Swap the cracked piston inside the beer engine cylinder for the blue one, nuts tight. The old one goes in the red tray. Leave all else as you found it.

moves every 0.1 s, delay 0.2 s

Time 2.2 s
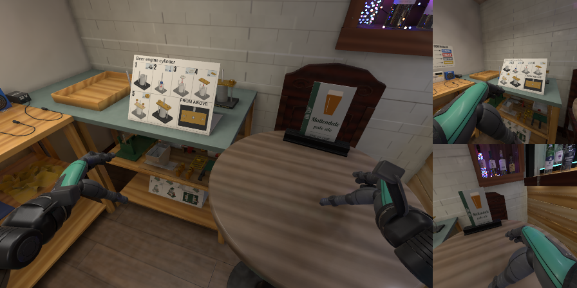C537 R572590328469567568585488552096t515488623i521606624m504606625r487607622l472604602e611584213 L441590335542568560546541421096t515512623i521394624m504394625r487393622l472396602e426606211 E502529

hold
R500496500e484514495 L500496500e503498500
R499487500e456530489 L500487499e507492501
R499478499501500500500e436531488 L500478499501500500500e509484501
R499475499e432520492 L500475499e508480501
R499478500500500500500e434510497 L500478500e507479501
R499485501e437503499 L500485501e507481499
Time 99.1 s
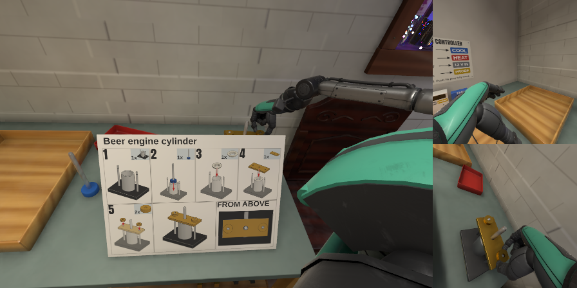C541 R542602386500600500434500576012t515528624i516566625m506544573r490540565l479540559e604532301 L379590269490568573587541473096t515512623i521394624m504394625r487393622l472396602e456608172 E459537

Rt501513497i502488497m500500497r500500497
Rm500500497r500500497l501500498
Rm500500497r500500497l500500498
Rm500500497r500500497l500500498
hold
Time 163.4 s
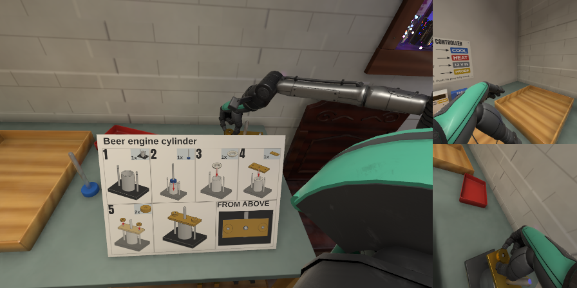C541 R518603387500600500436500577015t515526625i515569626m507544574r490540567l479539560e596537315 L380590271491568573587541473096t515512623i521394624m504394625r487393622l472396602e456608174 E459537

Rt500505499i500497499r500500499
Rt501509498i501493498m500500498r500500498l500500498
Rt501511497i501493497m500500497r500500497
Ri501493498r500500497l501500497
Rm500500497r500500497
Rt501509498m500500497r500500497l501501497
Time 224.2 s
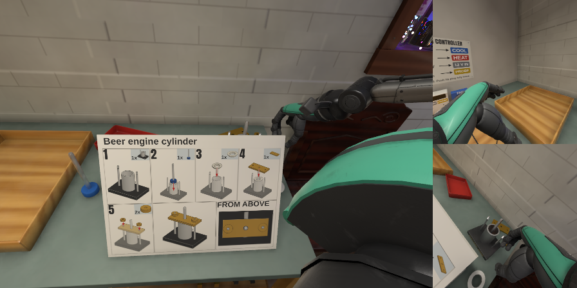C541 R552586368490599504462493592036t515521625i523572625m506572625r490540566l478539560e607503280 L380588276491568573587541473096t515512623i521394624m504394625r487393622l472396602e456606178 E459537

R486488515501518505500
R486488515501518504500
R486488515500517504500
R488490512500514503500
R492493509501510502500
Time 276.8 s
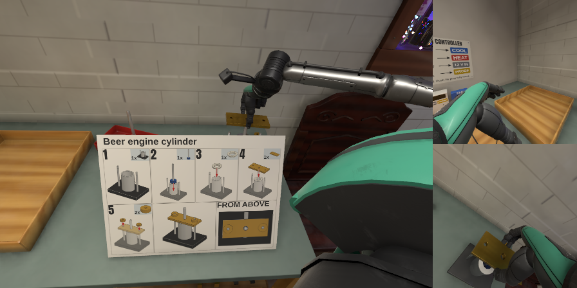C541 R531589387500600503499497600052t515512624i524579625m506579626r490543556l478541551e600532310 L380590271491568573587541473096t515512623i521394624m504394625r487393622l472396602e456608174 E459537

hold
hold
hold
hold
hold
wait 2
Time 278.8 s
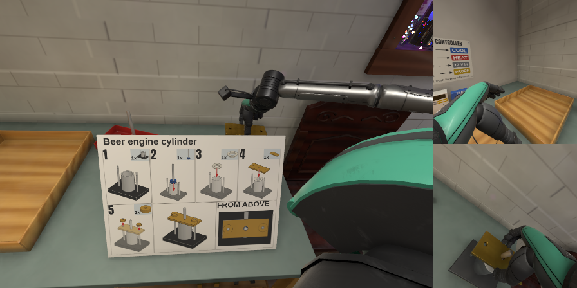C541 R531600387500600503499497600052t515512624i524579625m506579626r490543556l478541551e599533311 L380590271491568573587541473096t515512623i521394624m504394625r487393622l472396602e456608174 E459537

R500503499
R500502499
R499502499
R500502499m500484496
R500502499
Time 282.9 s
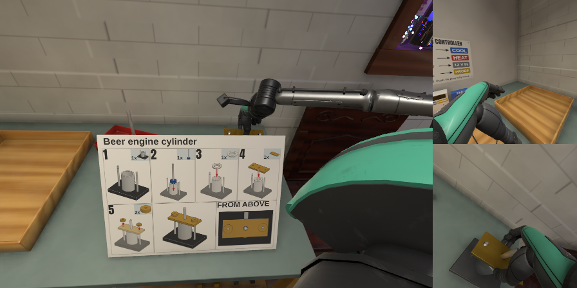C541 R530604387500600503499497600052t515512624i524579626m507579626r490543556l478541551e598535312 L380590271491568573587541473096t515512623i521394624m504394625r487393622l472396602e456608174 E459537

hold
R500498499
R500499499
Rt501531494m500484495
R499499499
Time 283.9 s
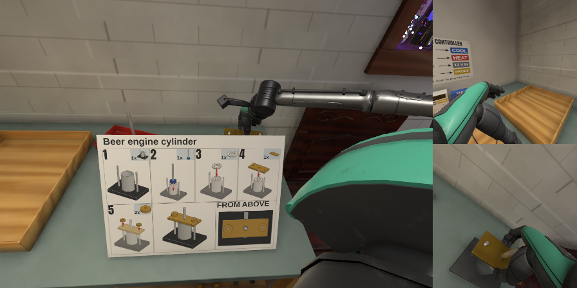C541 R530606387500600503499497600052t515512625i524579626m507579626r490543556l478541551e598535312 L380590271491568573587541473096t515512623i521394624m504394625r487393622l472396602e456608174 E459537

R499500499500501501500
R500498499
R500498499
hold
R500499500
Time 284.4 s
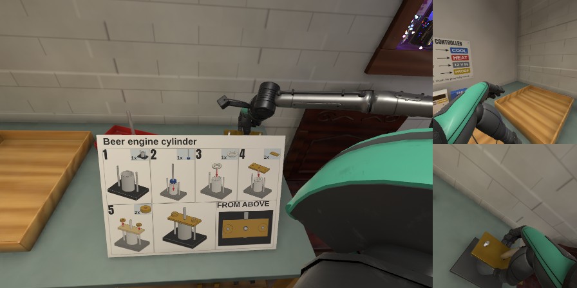C541 R530606387499600502500498600052t514512625i524579626m507579626r490543556l478541551e598535312 L380590271491568573587541473096t515512623i521394624m504394625r487393622l472396602e456608174 E459537

R500499499500500501500
R500499499
R500499499500501500500
R500500499
hold
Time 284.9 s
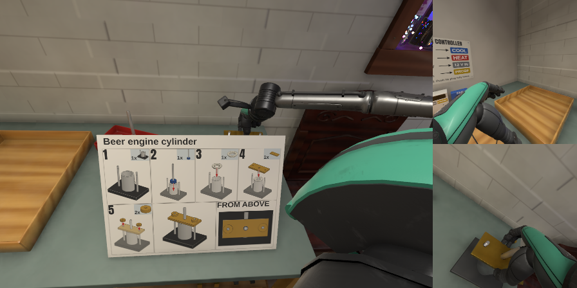C541 R530607387498600502501498600052t514512625i524579626m507579626r490543556l478541551e598535313 L380590271491568573587541473096t515512623i521394624m504394625r487393622l472396602e456608174 E459537

R500500500499500500500
hold
R500499500499500500500
R500499500499500500500t503531494i498486498
R500498500499500500500
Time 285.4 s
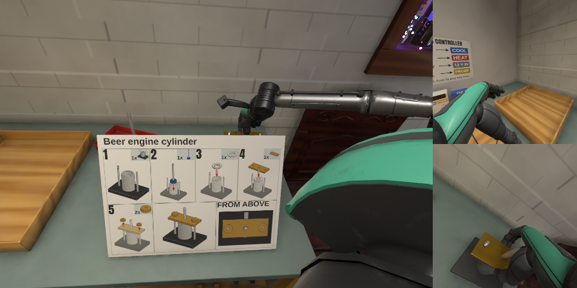C541 R530607387498600501501499600052t514512625i524579626m507579625r490543556l478541551e597535313 L380590271491568573587541473096t515512623i521394624m504394625r487393622l472396602e456608174 E459537

hold
hold
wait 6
R500499500t503524496i499489499m499488497
Rt501508499i500496499m500496499
Rt500499500i500501500m500501500
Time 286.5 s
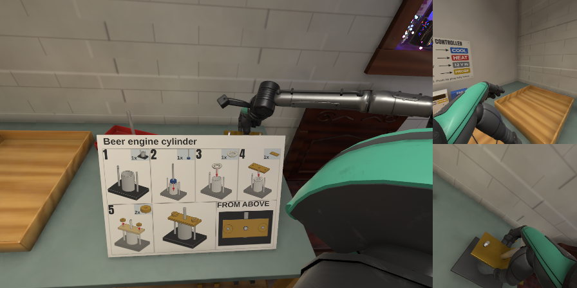C541 R530607387498600500501500600052t514512625i523579626m507579625r490543556l478541551e597535313 L380590271491568573587541473096t515512623i521394624m504394625r487393622l472396602e456608174 E459537

R500499499i500501500m500501500
Rt500498500i500502500m500502500
Rt500498500i500502500m500502500
Rt500495500i500506500m500505500r500499501l500499501
Rt500492500i500510500m500510500r500499502l500499504
Rr500498506l500499503
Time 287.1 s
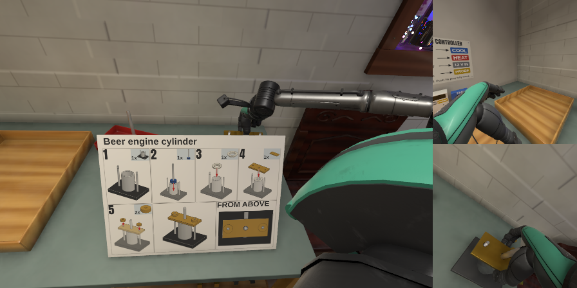C541 R530607387498600500501500600059t515509624i524582626m507582625r490543556l478541551e597535313 L380590271491568573587541473096t515512623i521394624m504394625r487393622l472396602e456608174 E459537

Rt500496500i500505500m499505500r500499504l501499506
R500500500t500499500r500497504
Rr500499505l501499504
Rt500501500l500500502
hold
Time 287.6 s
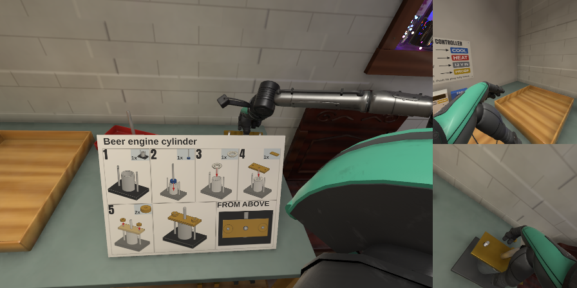C541 R530607387498600500501500600075t515501625i524592626m506591626r490540562l479539558e597535313 L380590271491568573587541473096t515512623i521394624m504394625r487393622l472396602e456608174 E459537

Rl500500501
Rr500500501
hold
R500500500
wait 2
R500489500
R500476500
R500462500
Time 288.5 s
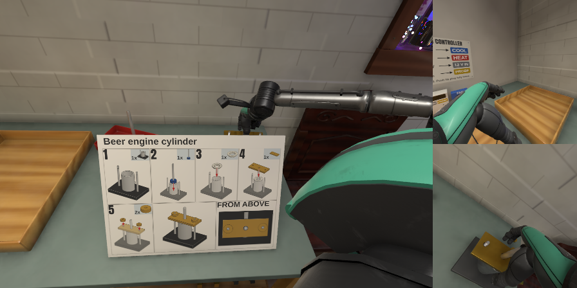C541 R530606387498600500501500600075t515502625i524592626m506591626r490540566l478539560e598535313 L380590271491568573587541473096t515512623i521394624m504394625r487393622l472396602e456608174 E459537

R500455500
R500460501
R499472500
R500485500
hold
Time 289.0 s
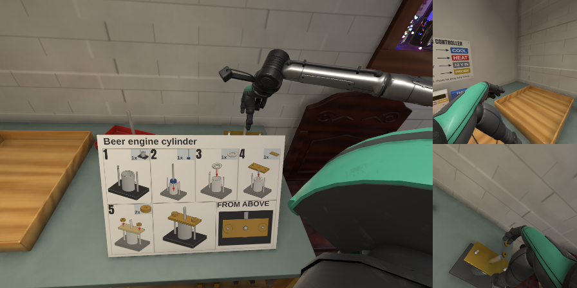C541 R530585391498600500502500600075t515502625i524592626m506591626r490540566l478539560e599530315 L380588276491568573587541473096t515512623i521394624m504394625r487393622l472396602e456606178 E459537

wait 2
Rm500499500
Rt501497500i498504500m499487497
Rt501492500i495509500m499465482
Rt500488499i493512498m499458463
Rt500489499i493509498m501467454
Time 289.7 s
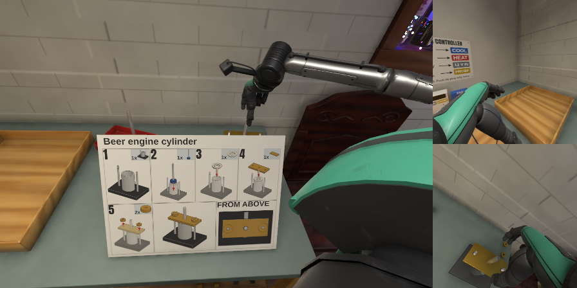C541 R530586387498600500501500600074t515502625i524592626m506588625r490540566l478539560e599532311 L380590271491568573587541473096t515512623i521394624m504394625r487393622l472396602e456608174 E459537

Ri496505498
Rt500497499m501496488
Rm500499495
hold
Rm500500497
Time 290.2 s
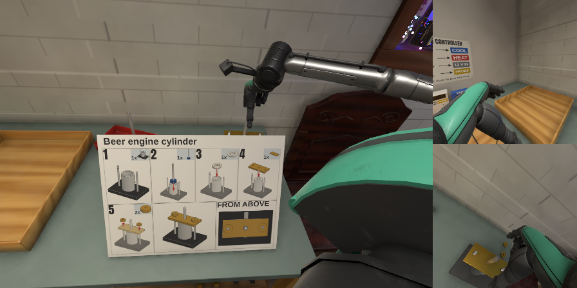C541 R530586387498600500501500600070t515488623i515604624m506544577r490540566l478539560e599532311 L380590271491568573587541473096t515512623i521394624m504394625r487393622l472396602e456608174 E459537

Rt500502501i500499500
R502498502501498500500t500511502i499494501
R506494505503496499500t500517501i499489500
R511494510505492499500
R515497515507488499500t500510500
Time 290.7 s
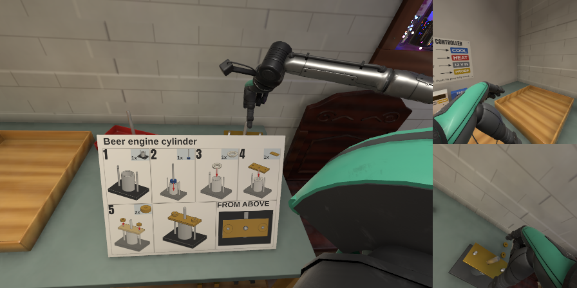C541 R531585388498600501499499600061t515494624i515596627m506543574r490540566l478539560e600532310 L380590271491568573587541473096t515512623i521394624m504394625r487393622l472396602e456608174 E459537

R520501518507486499500t500510500i501494499
R522502519507485499500t500513500i500489500
R522506520505483499500t500511500i500487500
R523511521502482498500t500502500i500496500
R523516523499483498500t500511499i501488499m500500498r500501498l500500498
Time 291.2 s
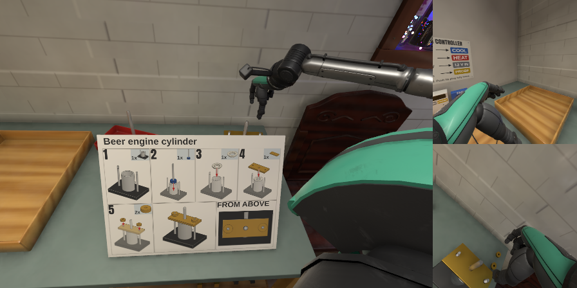C541 R539582399499599511480489597038t515511625i515585625m506543574r490540566l478539560e603526309 L380588276491568573587541473096t515512623i521394624m504394625r487393622l472396602e456606178 E459537

R522520523495484498500t500501500i500497500m500501500r500501500l501500500
R520528521493485499500t500498500i500499500m500500501
R517537518493487499500t500497500i500502500m500500501r500500501
R513545513495490499500
R509549508496493499500i500499500
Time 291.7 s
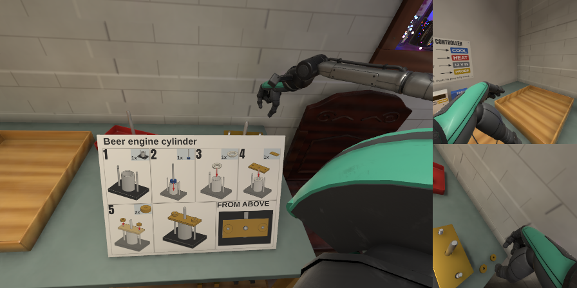C541 R550592411499600507452494587025t515519624i515575625m506544574r490541565l479539559e600530313 L380588276491568573587541473096t515512623i521394624m504394625r487393622l472396602e456606178 E459537

R506549504498495499500
R503546503499497500500
R502538502
R501529500500499500500
R501517499
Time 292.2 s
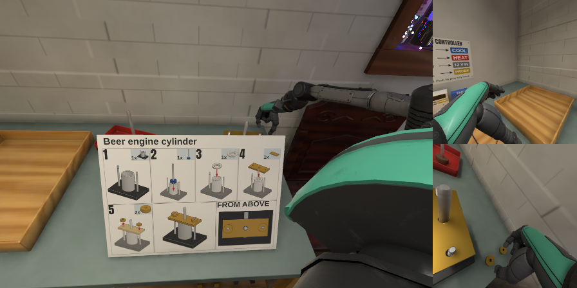C541 R555618411500600500441500581027t515518624i515575625m506544574r490541566l479539560e593541318 L380590271491568573587541473096t515512623i521394624m504394625r487393622l472396602e456608174 E459537

hold
hold
hold
hold
R500509501
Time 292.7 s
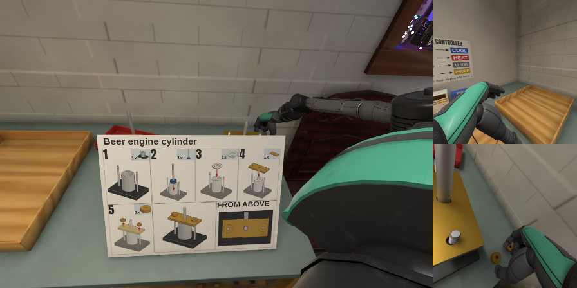C541 R555627411500600500441500580027t515518624i515575625m506544574r490541566l479539560e590544320 L380590271491568573587541473096t515512623i521394624m504394625r487393622l472396602e456608174 E459537

R500518501
R499521500
R500517500
R500510500
hold
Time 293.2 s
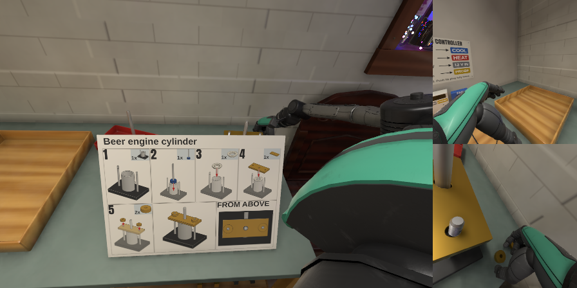C541 R555634412500600500441500580027t515518624i515575625m506544574r490541566l479539560e588548321 L380590271491568573587541473096t515512623i521394624m504394625r487393622l472396602e456608174 E459537

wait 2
Rt500505500i500495500
Rt500511500i500490500
Rt500511500i500489500
Rt500507500
Rt500503499i500496499m500500499l500500499
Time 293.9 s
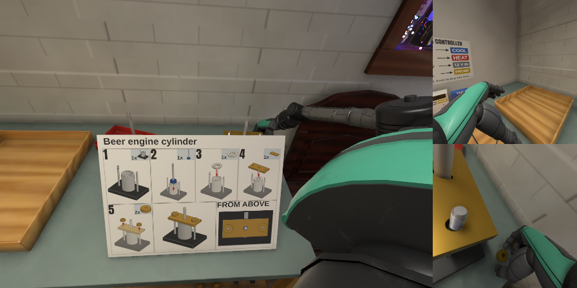C541 R555635412500600500441500580020t515522624i515571625m506543574r490541566l479539560e587549321 L380590271491568573587541473096t515512623i521394624m504394625r487393622l472396602e456608174 E459537

Rt501506498i501493498m500500497r500500497l500500498
Rt501510497i502490497l500500497
Ri501491498m500500497r500500497
Ri501490498m500500497r500500497l501500497
Rm500500497r500500497
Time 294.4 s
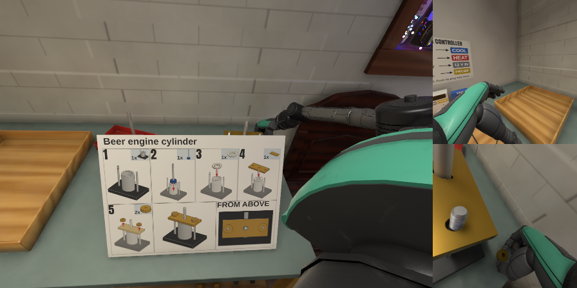C541 R555635412500600500441500580011t515528624i516565625m506544572r490541564l479539558e587549321 L380590271491568573587541473096t515512623i521394624m504394625r487393622l472396602e456608174 E459537

Rt500510498i501490497m500500497l501501498
Rm500500497r500500497l500500498
hold
R500495499m500500497r500501497l500500498
R500488500
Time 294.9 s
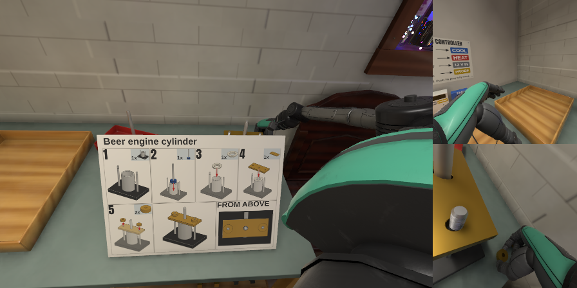C541 R555635412500600500441500580011t515528624i515565625m506544568r490540560l479540554e587549321 L380590271491568573587541473096t515512623i521394624m504394625r487393622l472396602e456608174 E459537

R500475500m500500497l500501498
R499461500m500501498r499501499
R497452498
R493447496
R489447493r500501499l500501499
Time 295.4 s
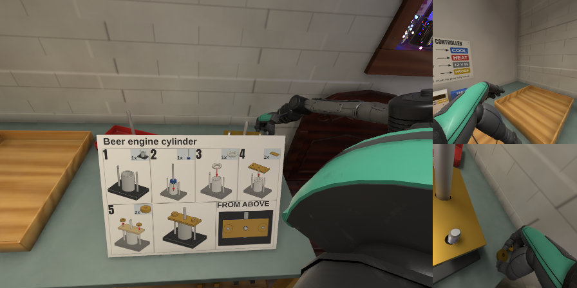C541 R555623412500600500441500580011t515528624i515565625m506544563r490542557l479540552e592542318 L380590271491568573587541473096t515512623i521394624m504394625r487393622l472396602e456608174 E459537

R487447491
R482450488500499500500
R476454485
R470461480499498500500e506496494
R464469476499498500500e504499496
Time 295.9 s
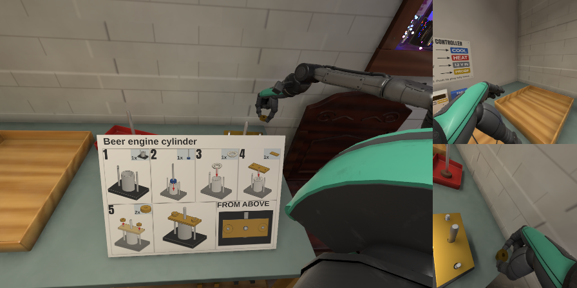C541 R549599408500600501440499580012t515528624i515565625m506545563r490543556l478541551e597535314 L380590271491568573587541473096t515512623i521394624m504394625r487393622l472396602e456608174 E459537

R459478473500498500500
R456487471500497500500
R458499471
R461507474499498500500
R471517481499498500500
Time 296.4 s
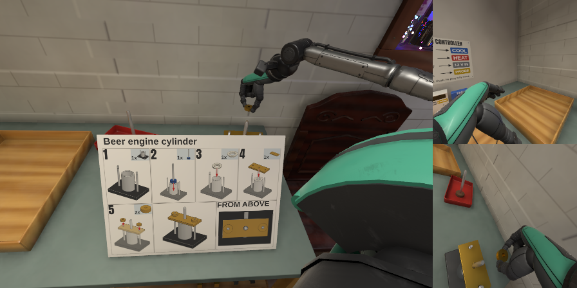C541 R528584393500600501437500578012t515528624i515565625m506545563r490543556l478541551e599533312 L380590271491568573587541473096t515512623i521394624m504394625r487393622l472396602e456608174 E459537

R485526490
R496530496
R500527499
R501518500
R500508500
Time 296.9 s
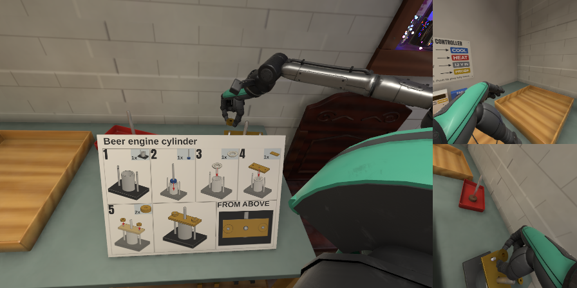C541 R518594387501600500435501576012t515528624i515565625m506545563r490543556l478541551e597535314 L380590271491568573587541473096t515512623i521394624m504394625r487393622l472396602e457608174 E459537

hold
R500500499
hold
hold
hold
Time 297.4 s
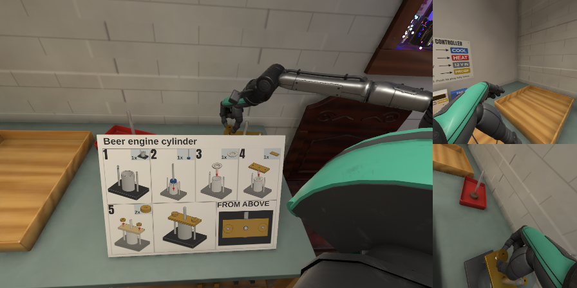C541 R518599387500600500435501576012t515528624i515565625m506545563r490543556l478541551e597536314 L380590271491568573587541473096t515512623i521394624m504394625r487393622l472396602e456608174 E459537

R500500500
R500502501
R500504501
R500504500
R500504500
R500504500
R500505500
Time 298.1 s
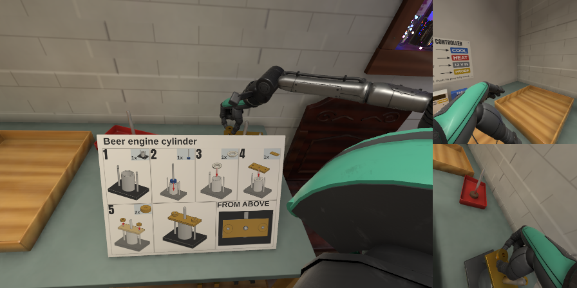C541 R518600387500600500435501576012t515528624i515565625m506545563r490543556l478541551e596536314 L380590271491568573587541473096t515512623i521394624m504394625r487393622l472396602e456608174 E459537

R500505499
R500504499
R500504500
R500503500
R500499500
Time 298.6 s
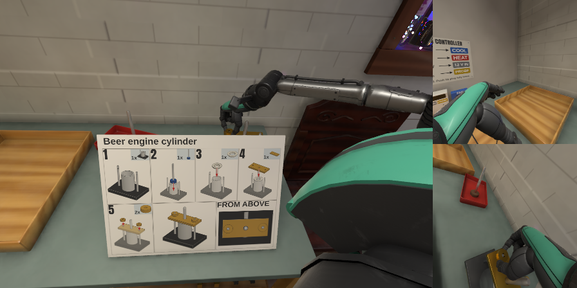C541 R518603387500600500435501576011t515528624i515565625m506545563r490543556l478541551e596536315 L380590271491568573587541473096t515512623i521394624m504394625r487393622l472396602e456608174 E459537

hold
hold
hold
hold
hold
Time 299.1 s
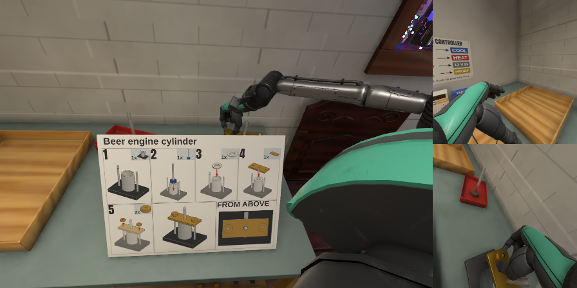C541 R518603387500600500435501576013t515528624i515566625m506545563r490543556l478541551e596536315 L380590271491568573587541473096t515512623i521394624m504394625r487393622l472396602e456608174 E459537

Rt500509498i501492498
Rt500504499i501497499
Rt500499500i500501500
Rt500499500i500501500
Rt500498500i500502500
Rt500498500i500502500
Rt500496500i500504500
R500500499i500503500
Rt500497500i500503500m500499505r500500503l500500503
Rt500498500m500500506r500499504l500499503
Ri500502500m500500506r500498507l501498506
Rm500500506r500499504l500499503
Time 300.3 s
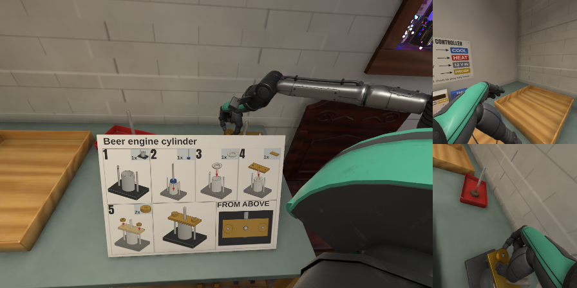C541 R518603387500600500435501576020t515523624i515570625m506544564r490543556l478541551e596536315 L380590271491568573587541473096t515512623i521394624m504394625r487393622l472396602e456608174 E459537

Rm500499505r500501504l501498503
Rm500500502r500500502l501499503
Rm500500502r500500502
hold
R500501500r500499501
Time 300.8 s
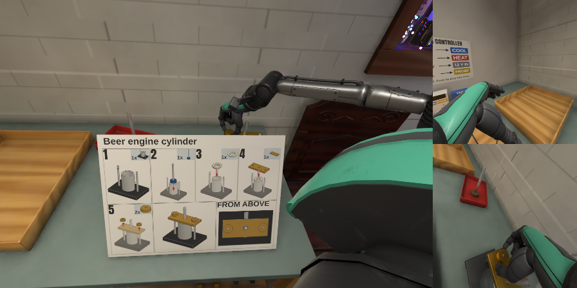C541 R518603387500600500435501576021t514522624i515572625m507543573r490542564l479539557e596536315 L380590271491568573587541473096t515512623i521394624m504394625r487393622l472396602e456608174 E459537

R499503501r500499501l500500501
R499505501
R500505500r500500501
R501504500
R500500500
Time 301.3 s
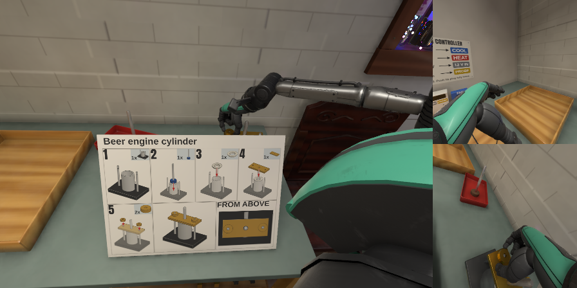C541 R518605387500600500435501576021t515522624i515572625m507544574r490540565l479539559e596537315 L380590271491568573587541473096t515512623i521394624m504394625r487393622l472396602e456608174 E459537

Rt501503500i500498500
R500500500t501508499i501493499m500500498r500500498l500501498
Rt501511498i501490498m500500497r500500497l501500497
Ri501490498m500500497
Rt501509498i501493499m500500497r500500497l501500497
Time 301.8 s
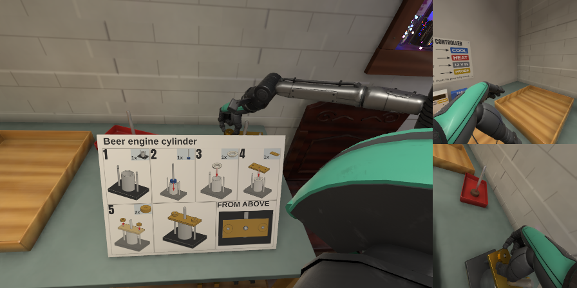C541 R518605387500600500435501576016t515525624i516569625m507544573r490541565l479539559e596537315 L380590271491568573587541473096t515512623i521394624m504394625r487393622l472396602e456608174 E459537

R500499501t500505499i500498500m500500497r500500497
R500497501t500497501i499505502m500500497l500500497
R500496500r500501498l500501499
Rm500500501r500501501l500501501
Rt500497500i500503500m500500506r500500505l499501504
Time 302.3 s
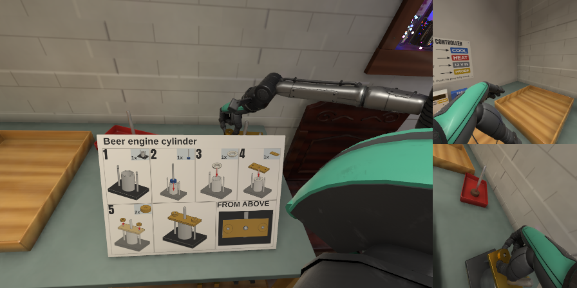C541 R518604387500600500435501576014t515526624i516567625m507544568r490540561l479539555e596537315 L380590271491568573587541473096t515512623i521394624m504394625r487393622l472396602e456608174 E459537

Rt500496500i500503500
Rr500499503
Rr499500502l500500501
Rl501499502
Rt500505500i500495500r500500501
Ri500494500l501499501
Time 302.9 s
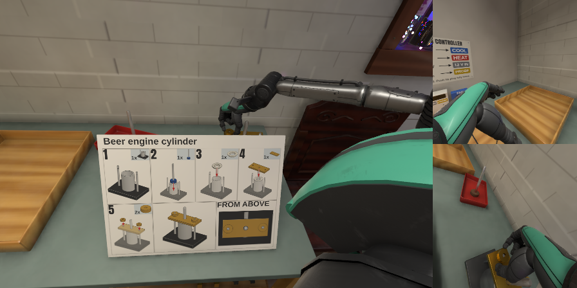C541 R518604387500600500435501576022t515521624i515573626m507544574r490540566l478540558e596536315 L380590271491568573587541473096t515512623i521394624m504394625r487393622l472396602e456608174 E459537

Ri500494500
Rt500504500i500494500
Rt500504500i500494500
Rt500499500i500494500
Rt500503499i500495498r500500499
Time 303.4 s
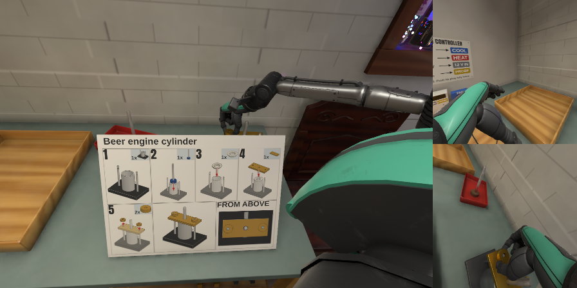C541 R518604387500600500435501576013t515526624i515566626m507544574r490540566l479539560e596536315 L380590271491568573587541473096t515512623i521394624m504394625r487393622l472396602e456608174 E459537

Rt500507498i501492497m500500498r500500497l500500498
Rt501510498i502491497m500500497
Rr500500497l501500497
Rm500500497r500500497l501501497
Rm500500497
Rm500500497r500500497l500500498
